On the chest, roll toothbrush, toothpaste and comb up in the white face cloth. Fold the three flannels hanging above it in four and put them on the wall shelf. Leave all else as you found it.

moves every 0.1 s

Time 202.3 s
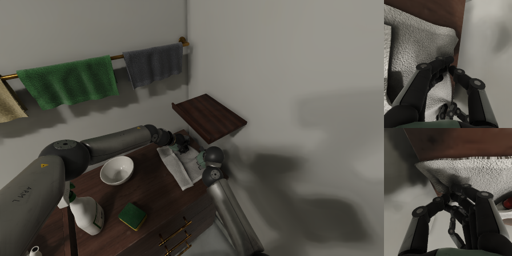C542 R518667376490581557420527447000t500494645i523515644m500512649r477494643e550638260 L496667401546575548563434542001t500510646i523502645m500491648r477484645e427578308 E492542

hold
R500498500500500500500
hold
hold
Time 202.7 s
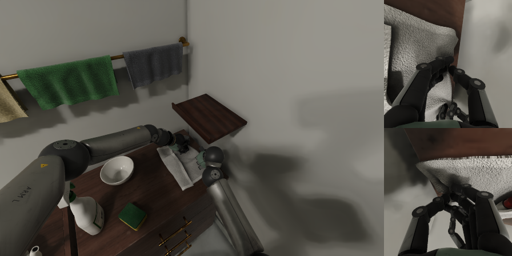C542 R518667376490581557420527447000t500494645i523515644m500512649r477494643e550638260 L496667401546575548563434542001t500510646i523502645m500491648r477484645e427578308 E492542

hold
hold
hold
hold
hold
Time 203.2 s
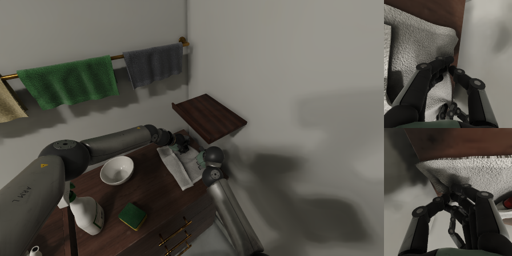C542 R518667376490581557420527447000t500494645i523515644m500512649r477494643e550638260 L496667401546575548563434542001t500510646i523502645m500491648r477484645e427578308 E492542

R499496498502500499500e499500500 L500496498
R498493497504499498500 L499493497
R496490496505499497500 L497491496501500499500
R495487495506499496500 L495489496
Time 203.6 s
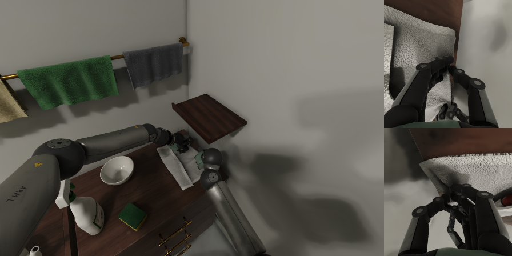C542 R517664376491579561421532447000t500494645i523515644m500512649r477494643e553639260 L496665400547574548562434541001t500510646i523502645m500491648r477484645e425577308 E492542

R494486495507499496500 L494488496
R493486495506498497500 L494488495500500499500
R493487494505499498500 L493489494
R492486493504500498500 L493489494
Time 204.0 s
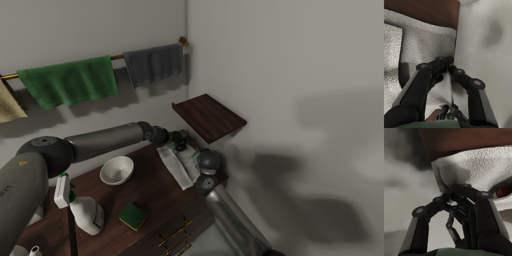C542 R514658373494573568424541449000t500494645i523515644m500512649r477494643e560639262 L493659398547574549562433541001t500510646i523502645m500491648r477484645e419574307 E492542

R492487493 L493489494
R491487494 L493489494500500501500
R490488494499500499500 L493490494499500501500
R490488493498500499500 L492490493499500502500
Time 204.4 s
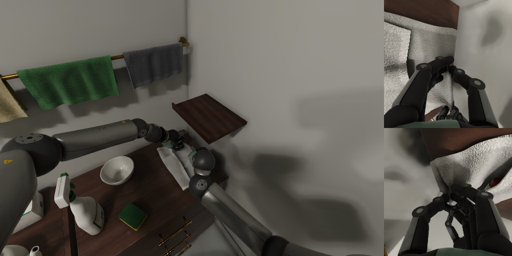C542 R510653371495573568425542449000t500494645i523515644m500512649r477494643e564637270 L489655396546575548562434542001t500510646i523502645m500491648r477484645e414570306 E492542

R490489493498501500500 L491490494498500503500
R489489493498501500500e513482538 L492491493498500503500
R488489492497501499500e518476545 L491492493498500503500
R490490492496501499500e514473541 L491492493498500503500
